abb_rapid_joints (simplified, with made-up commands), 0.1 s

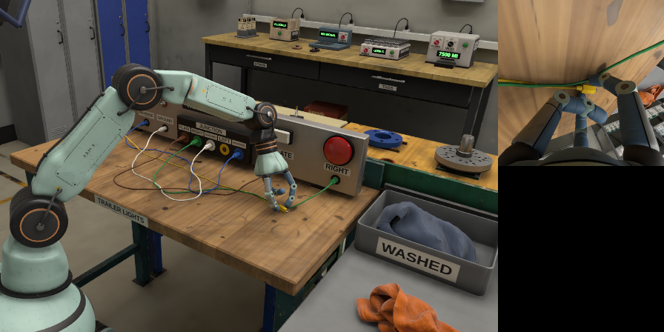R joints 29 26 78 -21 62 90, 462 -360 872, -13 -40 -91, -29 -86 42, 33, tips 0 28 102, 20 11 147, -20 11 146. Torso joints 93. Base. Camera -487 -884 1485, 76 50 -42, 57 -82 4
MoveAbsJ [28.7,25.8,77.9,-20.7,62.4,89.7], v10, fine, tool0;
g_MoveTo 32.9;
Set_thumb [0.0,28.0,102.1];
Set_index [19.8,11.3,146.6];
Set_middle [-19.6,11.3,146.5];
Set_torso [93.0];
Set_base [0.0,0.0,0.0];

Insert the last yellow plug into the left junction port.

MoveAbsJ [28.8,25.3,78.8,-20.7,61.5,89.2], v40, fine, tool0;
g_MoveTo 32.7;
Set_thumb [0.0,27.9,101.8];
Set_index [19.9,11.1,146.5];
Set_middle [-19.5,11.3,146.5];
